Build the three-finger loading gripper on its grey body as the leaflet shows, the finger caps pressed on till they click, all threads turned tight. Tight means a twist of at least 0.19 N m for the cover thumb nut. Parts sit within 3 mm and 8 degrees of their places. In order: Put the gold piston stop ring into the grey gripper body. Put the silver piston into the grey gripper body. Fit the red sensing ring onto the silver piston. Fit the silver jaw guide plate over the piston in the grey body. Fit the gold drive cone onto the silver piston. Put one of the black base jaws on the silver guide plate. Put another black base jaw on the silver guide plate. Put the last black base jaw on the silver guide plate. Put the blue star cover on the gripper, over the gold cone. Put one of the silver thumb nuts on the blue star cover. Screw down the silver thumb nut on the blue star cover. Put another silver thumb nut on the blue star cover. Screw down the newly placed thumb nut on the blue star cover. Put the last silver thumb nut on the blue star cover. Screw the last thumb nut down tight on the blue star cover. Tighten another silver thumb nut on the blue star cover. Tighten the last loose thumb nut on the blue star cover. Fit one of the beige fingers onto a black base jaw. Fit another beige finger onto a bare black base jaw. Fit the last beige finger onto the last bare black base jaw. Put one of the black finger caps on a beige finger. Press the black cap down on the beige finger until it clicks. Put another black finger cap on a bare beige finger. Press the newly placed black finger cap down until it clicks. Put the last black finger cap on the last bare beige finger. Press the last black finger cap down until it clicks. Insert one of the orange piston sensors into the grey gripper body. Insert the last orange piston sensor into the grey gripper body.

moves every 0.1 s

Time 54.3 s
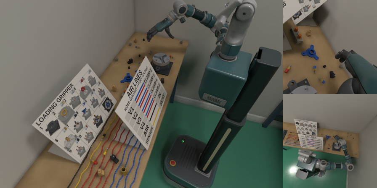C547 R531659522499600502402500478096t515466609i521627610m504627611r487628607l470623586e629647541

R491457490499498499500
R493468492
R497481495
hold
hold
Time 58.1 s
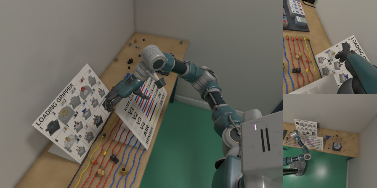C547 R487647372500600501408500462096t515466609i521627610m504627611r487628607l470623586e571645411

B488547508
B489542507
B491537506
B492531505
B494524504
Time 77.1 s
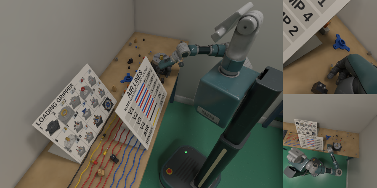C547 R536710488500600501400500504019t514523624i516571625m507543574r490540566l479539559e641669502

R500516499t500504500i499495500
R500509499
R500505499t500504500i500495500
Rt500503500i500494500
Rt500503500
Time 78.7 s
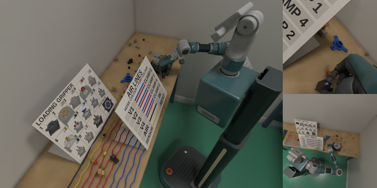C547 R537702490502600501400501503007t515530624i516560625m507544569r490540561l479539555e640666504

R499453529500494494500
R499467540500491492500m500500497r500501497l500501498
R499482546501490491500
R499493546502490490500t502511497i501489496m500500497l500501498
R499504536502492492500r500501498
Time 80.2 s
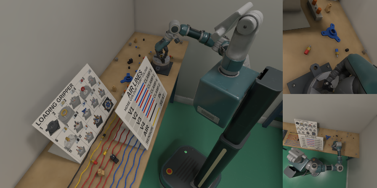C547 R536693519520598508404522480007t515530624i516560625m507545563r490542556l478542551e627661509

R499503499
R499502498
R498501498
R498501498
R499501499501500501500
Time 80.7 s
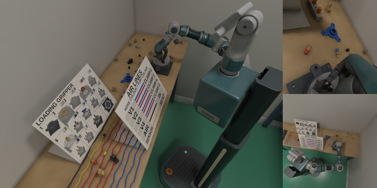C547 R536695519520598508404521480007t516530624i516560625m507545563r490542556l478542551e626662509

R501501499500500505500
R503502499499500508500
R505502499498500510500
R505503498498500511500t500512497i502490497r500501500
R504503498499500509500
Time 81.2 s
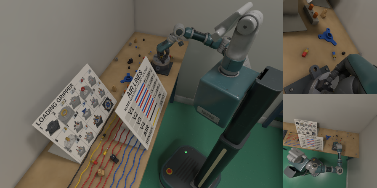C547 R537697519504600506402505480007t516530624i516560625m507545563r490542556l478542551e635663507

R503503498499500507500
R501504498
R500504498
hold
R500501499
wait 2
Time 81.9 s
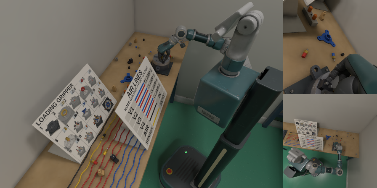C547 R537698519500600505402501480007t516530624i516561626m507545563r490543556l478542551e639664505

R500499499
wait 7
Rt500510497i501490497
R500500498t500505499i500496499
R500501498t500499500i500501500
hold
Rt500498500i500502500
Rt500498500i500502500
Rt500496500i500505500
Rt500496500i499508500m500498503r500500503l500498504
Rt500498500i499509500m500498505r500499504l500499503
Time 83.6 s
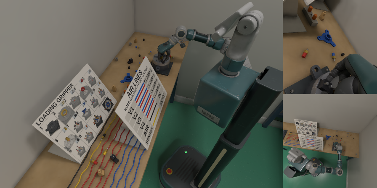C547 R537698519500600505402501480014t515525624i516565625m507544564r490543557l478541551e639664505

Rt500499500i499508500m499500506r500498507l501498506
Ri499506500m499500506r500499504l501500503
Rm500500506r500501503l500500503
Rt500502499i500501500m500500505r500499503l500500503
R500499499t500507499i501494500m500500501r500499502l501499502
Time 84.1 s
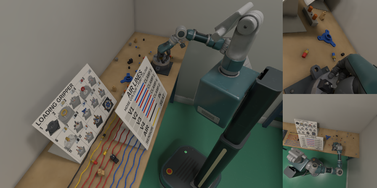C547 R537698518500600505402501480018t515525624i515572625m506543572r490542563l478540557e639664505

R500498499t501511498i502489499m500500497r500500498l501500498
R500490499t501510498i502489498r500500497
R499480499t501508498i501493498r500500498l501500498
R492478502500504501500t500504499i500498499
R482482507500510500500t499494501i499504501m500500502r500500502l500500502
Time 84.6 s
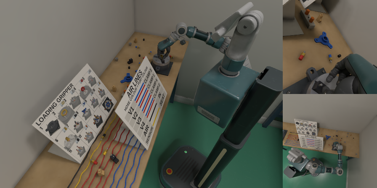C547 R536692519499600505402500482001t516537622i517561623m506543570r490540562l479539556e637662506

R471491514499517500500t499487502i498509502l500500503
R462500519499522500500t499487502i498509502m500500502r500500502
R458506521499524501500m500500502r500500502
R457507521500525501500m500500502r500500502l500500501
R457508522500525501500
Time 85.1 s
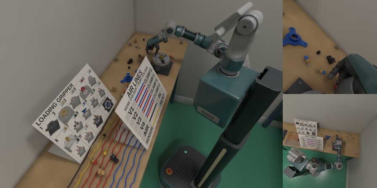C547 R516692530501600502402500521019t515523624i515571625m507543573r490540565l479539559e617666509

R457509522500525501500
R457510522500526501500
R457509521500526501500
R459511520500524501500
R462513519500522501500e452493488
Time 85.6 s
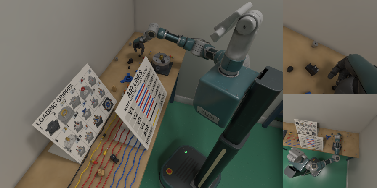C547 R493697542501600500422501563020t515522624i515572625m507543574r490540566l479539560e591666505

R471516515501518501500
R481517509501512501500
R491513504501506501500
hold
hold
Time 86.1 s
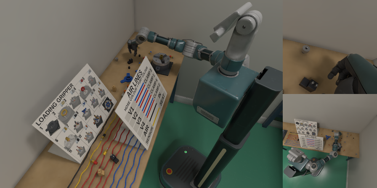C547 R483704547500600500436500577020t515522624i515572625m507543574r490540566l479539560e579665501

hold
R491509493500502500500
R484518488500504500500
R487523490
R496521496t500504500i500497500
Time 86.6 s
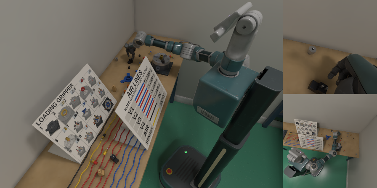C547 R479710544500600500438500579020t515522624i515572625m507543574r490540566l479539560e574667498

R501515499t500506500i500494500
R501509499
R500504498t500505500i500494500
R500502498t500504500i501494500
Rt500504500i501494500
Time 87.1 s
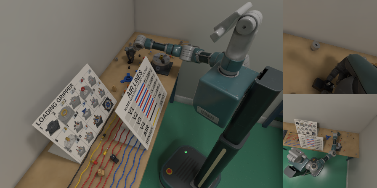C547 R479715544500600500438500579009t515530624i515564626m507543574r490540566l479539560e574669497

Rt500504500i501494500
Rt500501500i500497499
Rt501505499i501493498m500501499r500500499l500500499
Rt501509497i502489496m500500497r500500497l500500497
Rt501512496i502488496l501500497
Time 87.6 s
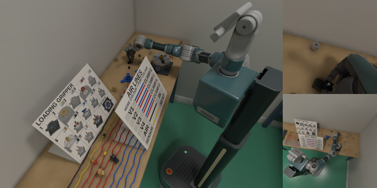C547 R479715544500600500438500579007t515531625i516562626m507544573r490540565l478539558e574669497

R501499498m500500497r500500497
Rt501512496i501488496m500500497r500500497l501501498
Rt501512497m500500497l501501498
Rm500500497r500500497l500500498
Rm500500497r500500497l500500498
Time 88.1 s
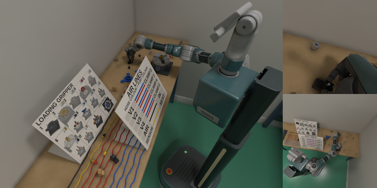C547 R479715544500600500438500579006t515531624i515561625m507544568r490540560l479540554e574669497

hold
R500495498m500500497r500501497l500501498
R500488498
R502477498
R506466498m500501498r500501499l500501499
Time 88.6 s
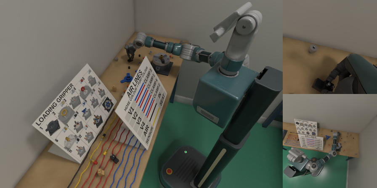C547 R480709544500600500438500579006t515531624i515561625m507544564r490541557l478541552e575668498

R516458497499500499500
R529455495498500498500e524486516
R541459494497499497500r499501499e533488518
R550468494496499497500e540492517
R555478493495499497500
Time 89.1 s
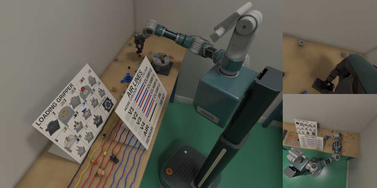C547 R497690542503600497438504578007t515531624i515561625m507545563r490542556l478542551e590662506

R559487492495499496500
R560495492495498495500
R561498492495498496500
R559500492495499496500
R555502493495499496500
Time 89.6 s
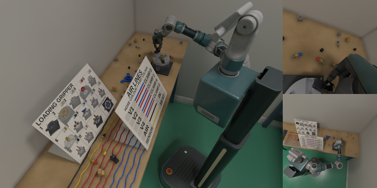C547 R532687538510599488437515576007t515531624i515561625m507545563r490542556l478542551e618663509

R544507494496499497500
R528514496497499498500
R514513497
R505507498
R501502498500500499500
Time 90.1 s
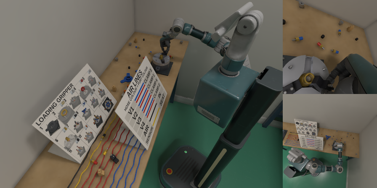C547 R543692537512598485436519575007t515531624i515561625m507545563r490542556l478542551e631663508

hold
hold
R499495498505496492500
R497492497509492484500
R495497496511490482500
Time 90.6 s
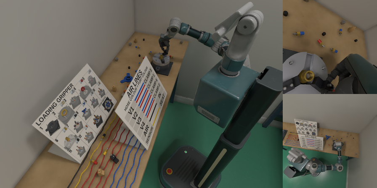C547 R543691537524597492434522572007t515531624i515561625m507545563r490542556l478542551e626662509

R496504497510491485500
R499504498506495491500
hold
hold
hold
hold
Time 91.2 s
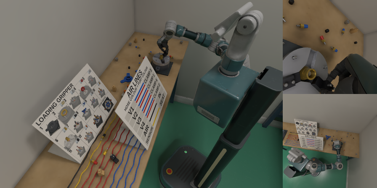C547 R542692537538592504432525569007t515531624i515561625m507545563r490542556l478542551e621662510

R500500498502503503500
R500501498504506506500
R501502498503505505500
R500503498
R499502499
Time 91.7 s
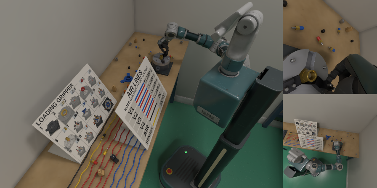C547 R542693537533594505435519574007t515531624i515561625m507545563r490542556l478542551e623663509

R498501500t500513496i502488497r500501500
R499501500
R499501499501500500500
R501501498504500502500
R502501496506500505500e513498499
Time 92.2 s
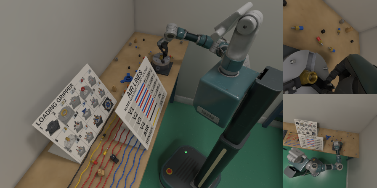C547 R542695537532595507435516574006t515532624i516562626m507545563r490543556l478542551e624663509

R503502495508500507500
R503502495509500507500
R503503496507500506500
R503504497505500504500
R502504498503500502500
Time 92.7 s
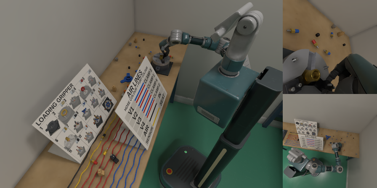C547 R543697536521596519434499575006t515532624i516562626m507545563r490543556l478542551e632664507

R501504498
hold
hold
hold
Rt501506498i501493498
Rt500499500i500499500
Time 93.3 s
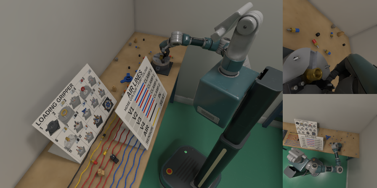C547 R543698536520596520434498575006t515532624i516562626m507545563r490543556l478542551e632664507

Ri500501500
Rt500499500i500502500
Rt500499500i500502500
Rt500498500i500503500
Rt500494500i500506499m500499504r500498503l501498502
Rr500499503l500499503
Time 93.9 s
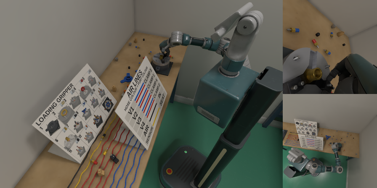C547 R543698536521596520434498575013t515527624i516566626m507544564r490543557l478541552e632664507

Rt500497500i499503499m500500506r500498506l501498506
Rm499500506r500500504
Rm499500506l500500503
Rm500500502r500500502l500500502
R500498499i500499500m500500502r500500502l500500502
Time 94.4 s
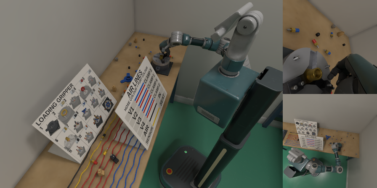C547 R543698536521596520434498575017t515524624i515570625m506543572r490541563l478540558e632664507

Rm500500502r500500502
R500493498r500500502
R500487498
R500482498r500499501
R500479499
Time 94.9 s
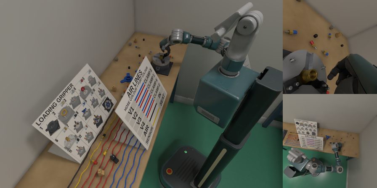C547 R543693536520596520434498575017t515524624i515569625m506543574r490541565l478539559e632663508

R500478499t500498500i500502500
R500478498
R500478498
R500478498
R500483499
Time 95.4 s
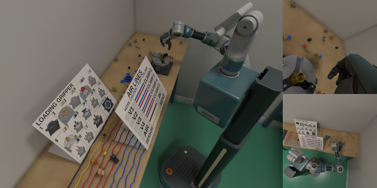C547 R543681536521596520434498575020t514523624i515571625m506543574r490540566l478539559e630659509

R500491499
hold
hold
hold
R499499497
R498498495500501501500e501494501
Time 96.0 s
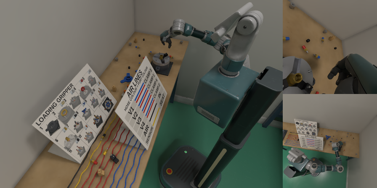C547 R543679536521596520434499575020t514522624i515571625m506543574r490540566l478539559e629659509

R496497492e501490502
R495495490500502502500e499486503
R494495488499503502500e499482504
R494495486498505502500e497480504
R496495486498506502500e498476504
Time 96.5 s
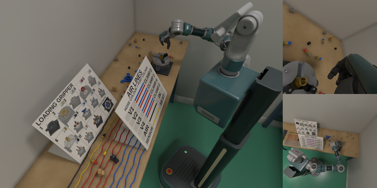C547 R541677531519597518438498579020t514522624i515571625m506543574r490540566l478539559e628651511

R499495486498507502500e500474503
R503495488498509501500e501473502
R506496489498510501500e501472501
R509497491498511501500
R512497493499512502500
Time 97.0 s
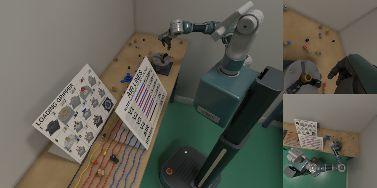C547 R543675525519598511453499588020t514522624i515571625m506543574r490540566l478539559e628638512

R513498495499513501500
R514498497499512501500
R513498498499511501500
R513499498500510501500
R511499498500508500500
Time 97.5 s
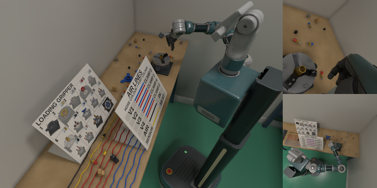C547 R550675524518598506473499596020t514522624i515571625m506543574r490540566l478539559e630638512

R507499499500505500500
R503499499500503500500
Re506470497
Re506470497
Re506470497
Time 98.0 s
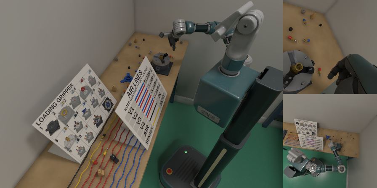C547 R552675524518598505478499598020t514522624i515571625m506543574r490540566l478539559e630638512

Re506434492
hold
hold
hold
B500501500
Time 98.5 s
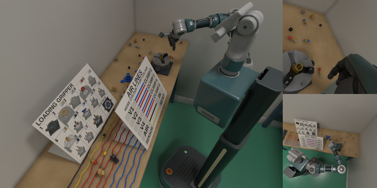C547 R552675524518598505478499598020t515522624i515571625m506543574r490540566l478539559e632621510

B498504500
B495510499
B492516499
B490522499
B487528499
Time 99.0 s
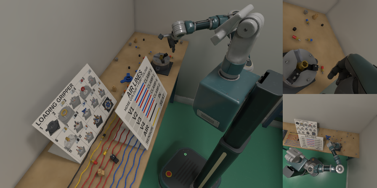C547 R550675517518598505479499598020t515522624i515571625m506543574r490540566l478539559e629621503

B485534498
B482538498
B480543498
B478547498
B476551497
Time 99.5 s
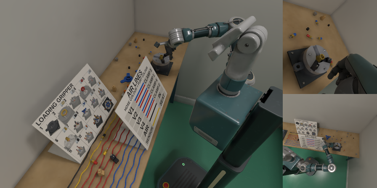C547 R544675498518598505479499598020t515522624i515571625m506543574r490540566l478539559e623621480

B475554497
B473558497
B472561497
B471563497
B470564497
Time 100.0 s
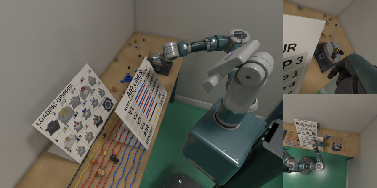C547 R533675463518598505480499598020t515522624i515571625m506543574r490540566l478539559e612621447

B469566497
B469566497
B469566497
B469566497
B470565496
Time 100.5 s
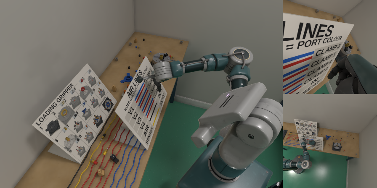C547 R521675426518598504482499598020t515522624i515571625m506543574r490540566l478539559e600621409

B471564496
B472562497
B473559497
B474556497
B475552498
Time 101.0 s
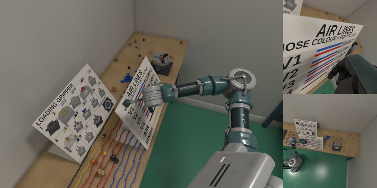C547 R509675393518598504483499599020t515522624i515571625m506543574r490540566l478539559e588621375

B477548498
B479544498
B482540498
B484535498
B486529498
